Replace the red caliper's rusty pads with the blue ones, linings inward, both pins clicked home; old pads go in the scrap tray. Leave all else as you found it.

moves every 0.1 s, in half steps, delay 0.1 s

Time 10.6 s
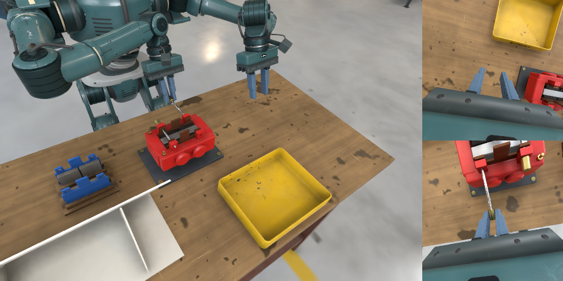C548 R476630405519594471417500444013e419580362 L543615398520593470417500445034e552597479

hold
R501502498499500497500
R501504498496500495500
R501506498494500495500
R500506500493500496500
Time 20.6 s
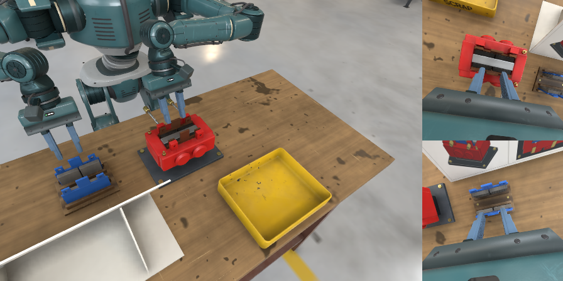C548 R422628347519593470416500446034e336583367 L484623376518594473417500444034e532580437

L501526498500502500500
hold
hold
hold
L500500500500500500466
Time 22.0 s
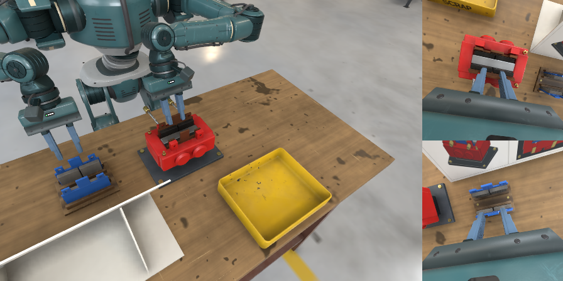C548 R422628347519593470416500446034e336583366 L484621375518595473416500445028e532580438

L508408497498500499500
L521412495496498498500e500432513
L549438491493498496500e518444531
L581464487489500495500
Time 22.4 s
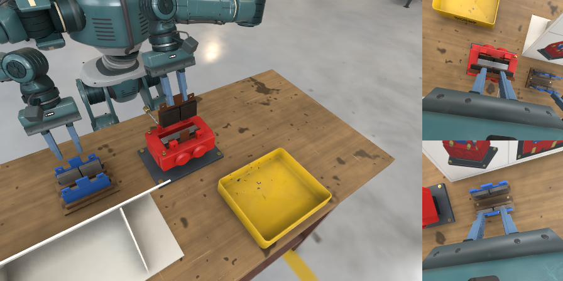C548 R422628347519593470416500446034e336583367 L487604375519594472417500445028e531570438

R500500500 L603490483488500492500
L611500476487500491500
L604512463485500490500
L598522449481500488500
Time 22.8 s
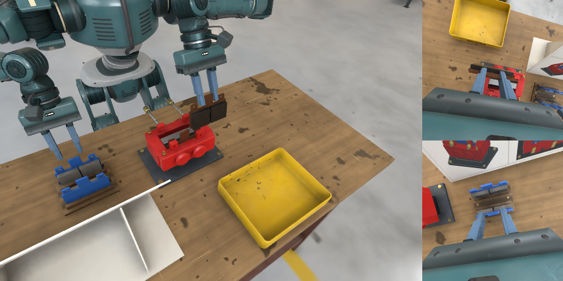C548 R422628347519593470416500446034e336583367 L508602370524590464417500445028e539568448

L585534434479500485500
L571542422477498484500
L558548413476500486500
L548550410476500486500
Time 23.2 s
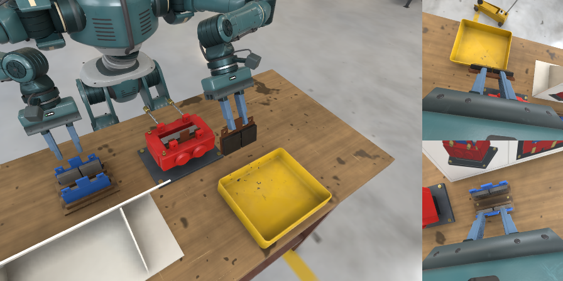C548 R422628347519593470416500446034e336583367 L526610356533581452417500444028e541574450

L546552409476500486500
L542548414478500486500
L534538430481500488500e475526469
L524526449485500490500e481516479
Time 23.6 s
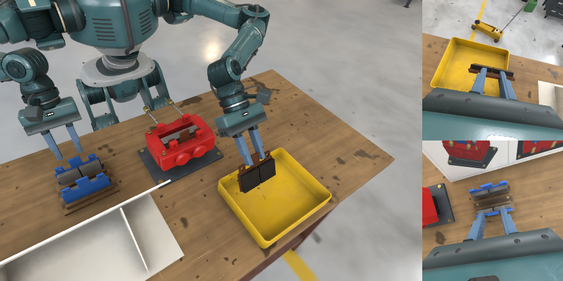C548 R422628347519593470416500446034e336583367 L536621338541569440417500444028e537582444

L510512471
L502504487495500497500
hold
hold
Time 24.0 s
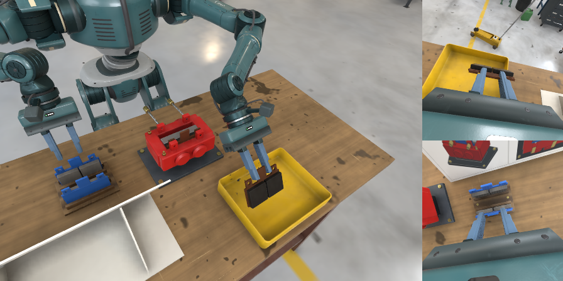C548 R422628347519593470416500446034e336583367 L539624333543564437417500444028e535585441

hold
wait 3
L498496499
hold
hold
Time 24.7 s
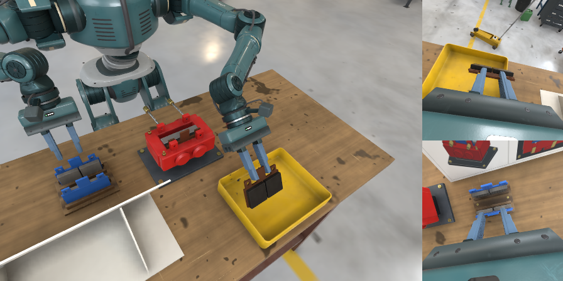C548 R422628347519593470416500446034e336583367 L538624333543564437417500444028e535585440

hold
L502520501498500499504
L504546502498502499500
L505568503500502500500
L503568504
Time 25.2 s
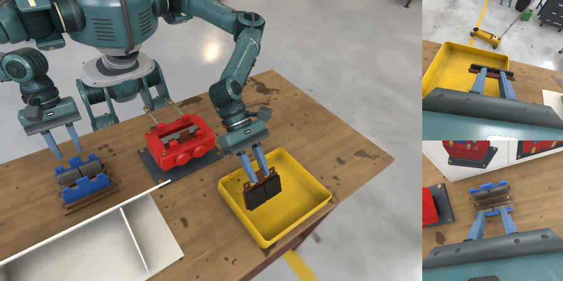C548 R422628347519593470416500446034e336583367 L539628333543564436417500444028e535587441

L491562518505500503500
L482548531511500505500
L478536534515500510500
L481534528520500513500
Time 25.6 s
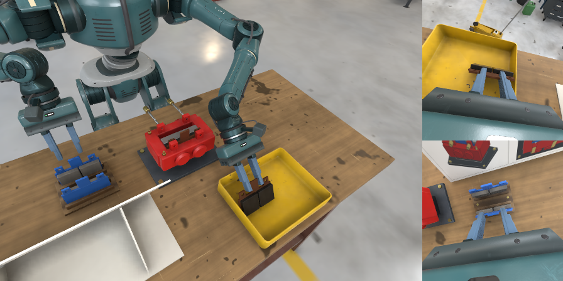C548 R422628347519593470416500446034e336583367 L537641336541567438417500444028e535593442

L486538524524500514500
L491536518524500514500
L493536514524500514500
L495534511523500516500
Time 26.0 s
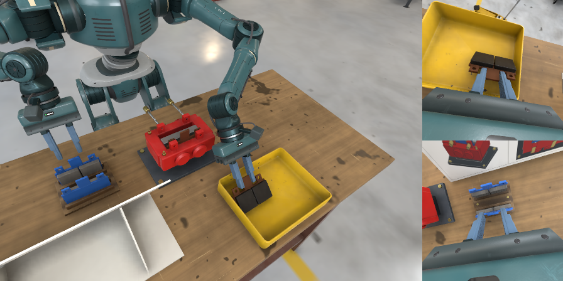C548 R422628348520593470416500446034e336583367 L534646341535577447417500445028e535593442

L495530509522500514500
L498522508519500512500
L500516504512500506500
L499510502507500504510
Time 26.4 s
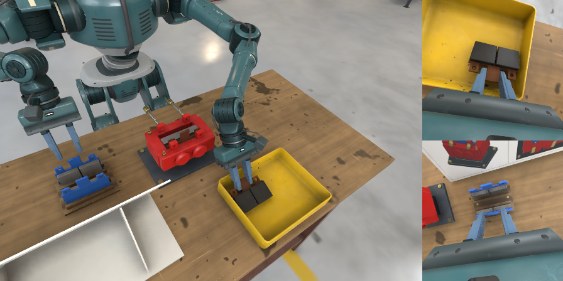C548 R422628348519593470416500446034e336583367 L533650343528587458417500445028e532594439

L499508502504500502507
hold
hold
hold
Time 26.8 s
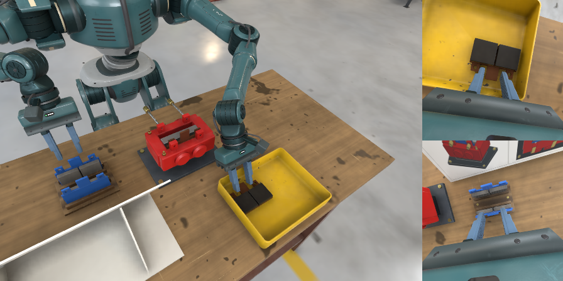C548 R422628347519593470416500446034e336583367 L533652343526588460417500445035e531594438

hold
L500476500502500501500
L500450500
L496422503502500501500
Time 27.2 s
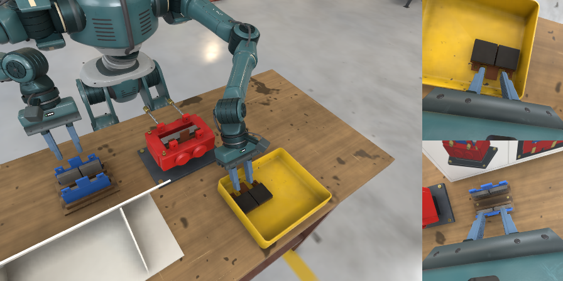C548 R422628347519593470416500446034e336583367 L533649343525588461417500445035e531594438

L493408505504500502500
L478400511505500503500
Re501500498 L462406521505500503500e504444502
L443418532505500503500
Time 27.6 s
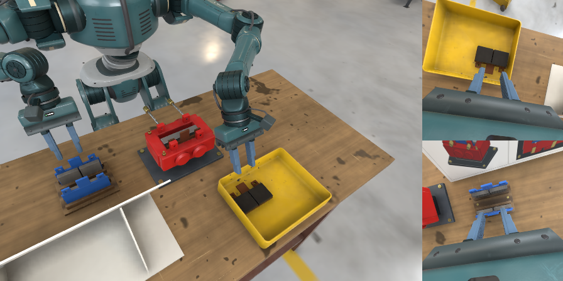C548 R422628347519593470416500446034e336583367 L530630345524590463417500445035e533585438

L431434539505500503500
L420446542505500503500
L415452544505500503500
L411466547505500503500
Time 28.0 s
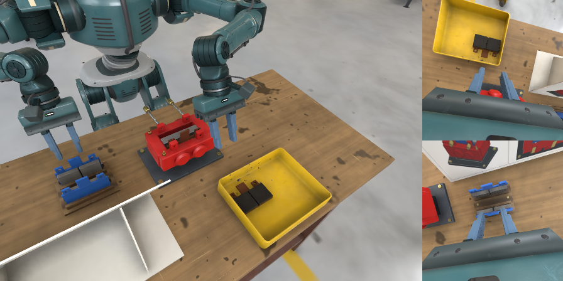C548 R422628347519593470416500446034e336583367 L515616353523591466416500445035e533576439

L406480548505500503500
L412500545
L421514541
L448528527
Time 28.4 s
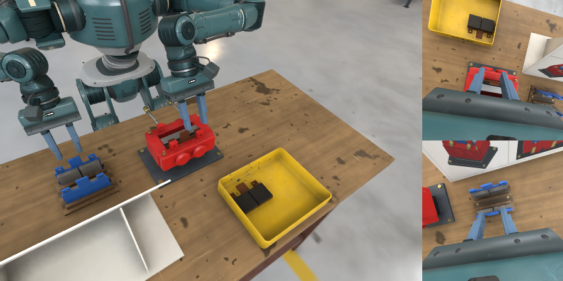C548 R422628347519593470416500446034e336583367 L497613362521592468416500445035e531573438

L472536515
L491526504
L497512501
hold
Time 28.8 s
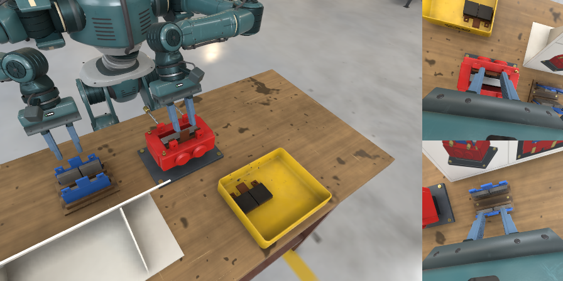C548 R422628347519593470416500446034e336583367 L491618365521592468417500445035e530575437

L500502500
hold
L500500500
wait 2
L500518500
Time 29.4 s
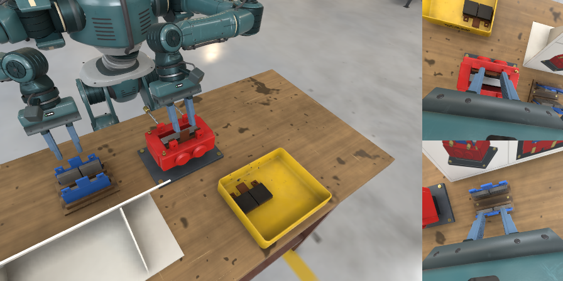C548 R422628347519593470416500446034e336583367 L491618365521592468416500445035e530575437

L500536500
L502546501502500501500
L502540501
L500526500
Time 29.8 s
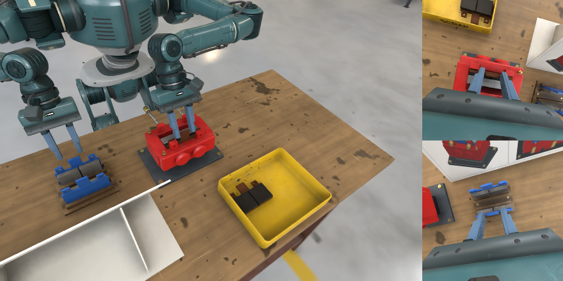C548 R422628347519593470416500446034e336583367 L491625365521593469416500445035e531578437

hold
hold
L500500500500500500465
hold
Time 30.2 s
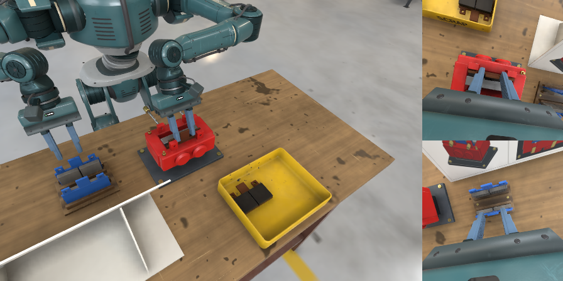C548 R422628347519593470416500446034e336583367 L491628365521593469416500445034e531580437

hold
hold
L500500500500500500500
hold
hold
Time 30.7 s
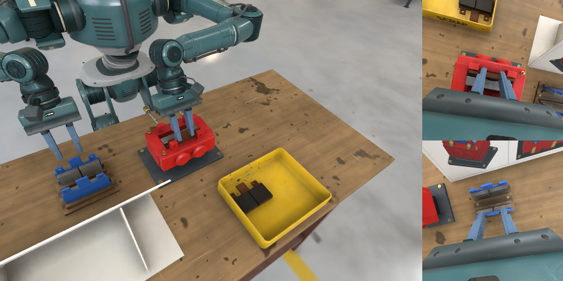C548 R422628347519593470416500446034e336583367 L491628365521593469417500445028e531580437

L500476500
L500450500
L498424499
L499414502
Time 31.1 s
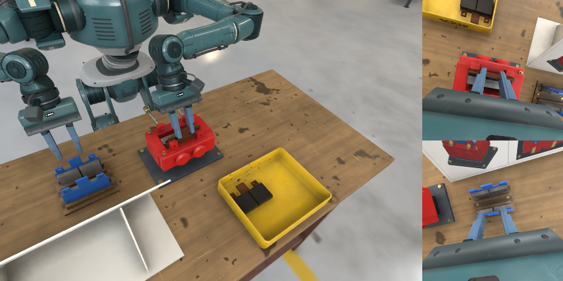C548 R422628347519593470416500446034e336583367 L491623365521593469417500445028e531578437

L504406500498500499500
L517412497496500498500
L546438490493500496500
L577466481488500492500
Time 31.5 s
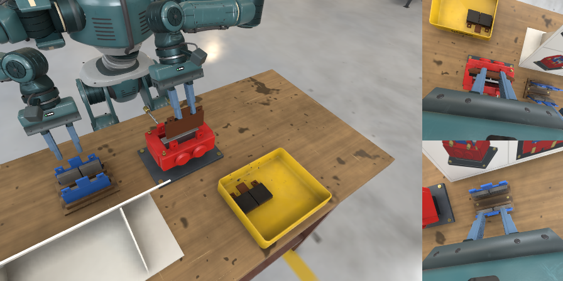C548 R422628347519593470416500446034e336583367 L492606365521592468416500445028e530569437

L600494475485500490500
L608508472481500488500
L608520472481500488500
L608526474481500488500
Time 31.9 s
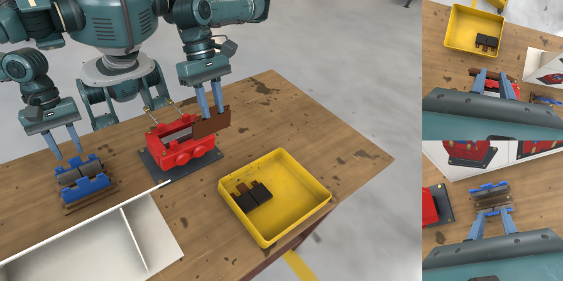C548 R422628347519593470416500446034e336583367 L511602360527587459416500445028e537570444

L608536474480500487500
L603542474478500486500
L600546475478500486500
L599546474480500487500e519530530
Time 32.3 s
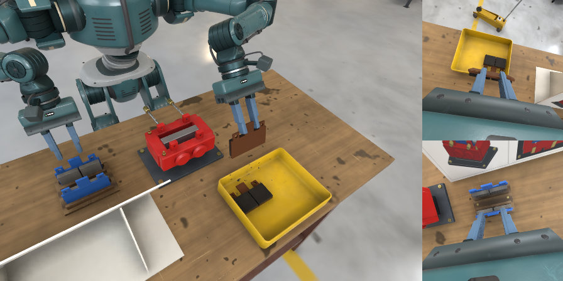C548 R422628347519593470416500446034e336583367 L534610355535578447416500445028e543577452

Re501494503 L598546476480500487500
L595544477480500486500
L577534481483500489500
L556528488488500492500
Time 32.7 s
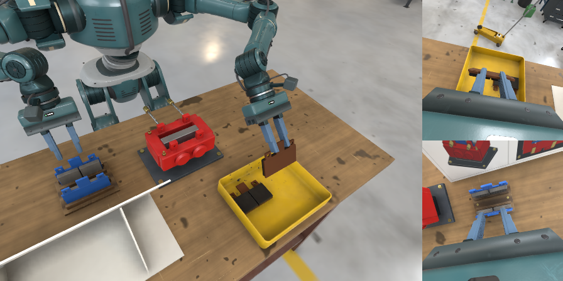C548 R422628347520593470416500446034e336582367 L554619350542566437416500445028e547583458

L527510491491500495500
L509502496
hold
hold
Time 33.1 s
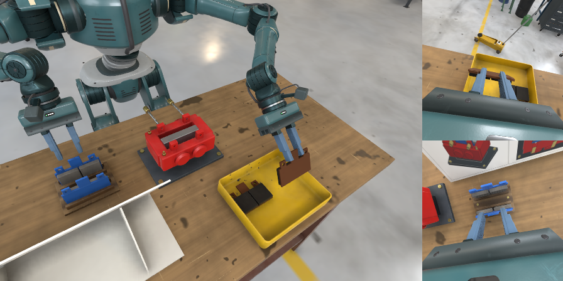C548 R422628347519593470416500446034e336582367 L562623348544560434417500445028e547586459

hold
R500508500 L502524501498500499504
R500514500 L504550502
R500518500500498500500 L504572506500500500500
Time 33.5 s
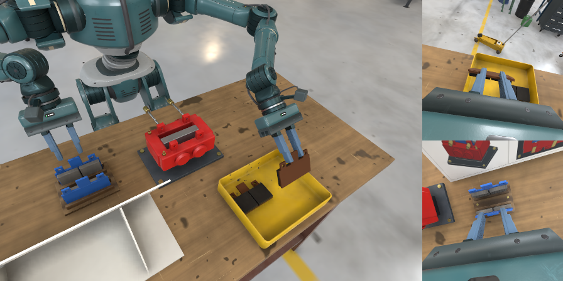C548 R422629347519593470416500446034e336582367 L562627348544560433417500445028e547587459

R502518501 L499570511502500501500
R501518503 L487560525509500505500
R499518502 L480544535513500509500
R500516500 L479532532519500512500
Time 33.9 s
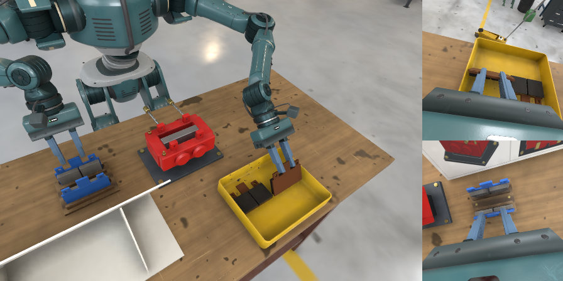C548 R422633348520593470416500445034e336583367 L561639351543563435417500445028e547593460

R501516498 L484538528526500515500
R504516497 L490538520528500516500
R501516498 L492536516528500516500
R500514500500498500500 L493534514528498516500
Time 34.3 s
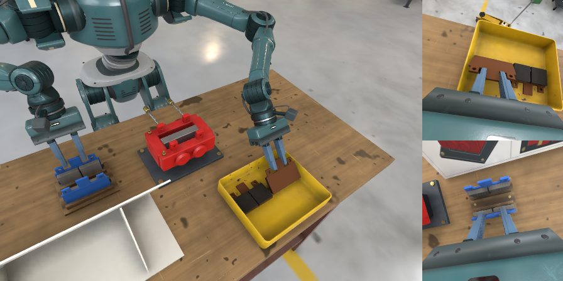C548 R422636347520593470416500445034e336584367 L558644356536575445416500445028e547593460

R500508500 L494532512526498515500
L496530512522500514500
R503502499 L498528508520500513500
L500518504
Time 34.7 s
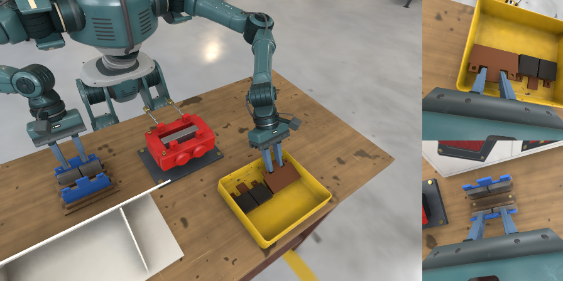C548 R422638348520593470417500444034e336585367 L557649358528586457417500445028e545592457

L499512502509500505500
L499506502
hold
hold
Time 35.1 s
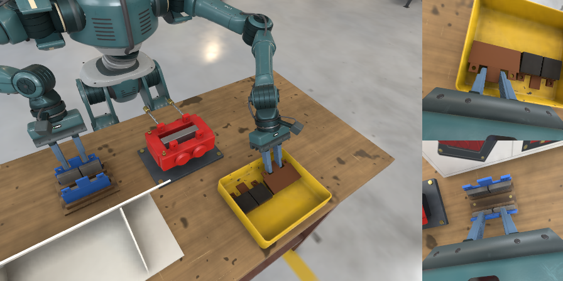C548 R422638348520593470417500444034e336585367 L557650358526588460417500445028e544593455

R500500500500500500494 L499506502502500501510
L500506500502500501507
L500504500
R500500500500500500494
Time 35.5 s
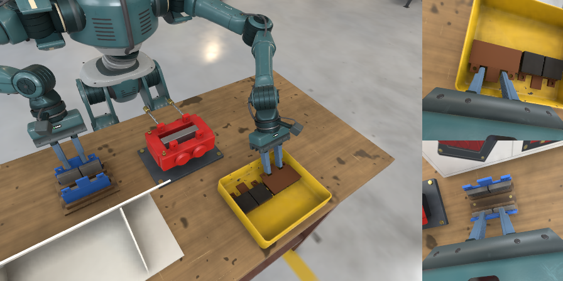C548 R422638347520593470417500444029e336585367 L557651358526588461417500445035e544593454

hold
R500500500500500500494
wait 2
R500476500500500500490 L502474501
R500448500 L502446501
